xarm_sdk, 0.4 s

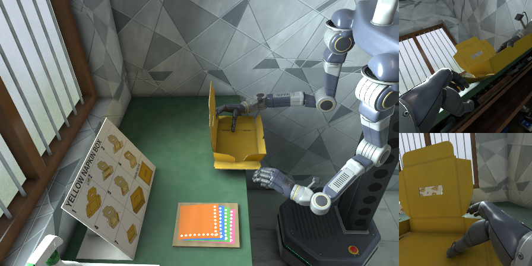R 573 -107 839, 50 71 -50, 83 -21 52, 96, tips 25 -13 123, 20 101 126, 4 107 125, -12 106 122, -28 104 103. L 420 220 804, 72 -43 -54, -47 28 -84, 34, tips 15 -22 124, 21 -70 126, 5 -71 125, -12 -72 122, -28 -74 109. Base. Camera 560 1092 1730, 8 -78 -62, -100 -6 -6
right.set_servo_cartesian([572.5, -107.3, 839.1, 133.6, -43.8, 111.7])
right.set_gripper_position(850)
right.move_thumb(25.4, -13.4, 122.7)
right.move_index(20.3, 100.7, 125.6)
right.move_middle(3.9, 106.6, 125.4)
right.move_ring(-12.4, 106.5, 121.7)
right.move_little(-27.6, 103.8, 102.5)
left.set_servo_cartesian([419.8, 220.3, 803.9, -123.0, -0.2, -120.9])
left.set_gripper_position(298)
left.move_thumb(15.2, -22.0, 124.3)
left.move_index(21.4, -70.2, 125.6)
left.move_middle(5.0, -71.2, 125.1)
left.move_ring(-12.4, -72.1, 121.7)
left.move_little(-27.9, -73.9, 108.9)
base.move(0.0, 0.0, 0.0)

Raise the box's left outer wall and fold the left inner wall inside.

right.set_servo_cartesian([572.2, -104.3, 830.8, 132.5, -41.7, 112.9])
right.move_thumb(2.4, -16.6, 118.6)
right.move_index(23.5, 100.6, 125.6)
right.move_ring(-12.4, 106.6, 121.6)
right.move_little(-28.8, 104.6, 102.1)
left.set_servo_cartesian([456.9, 189.0, 859.9, -125.5, -0.1, -132.2])
left.set_gripper_position(305)
left.move_thumb(15.2, -21.8, 124.3)
left.move_index(20.4, -72.2, 125.6)
left.move_middle(4.0, -71.2, 125.1)
left.move_ring(-12.4, -72.9, 121.7)
left.move_little(-27.8, -73.8, 108.9)
base.move(0.0, 0.1, 0.0)
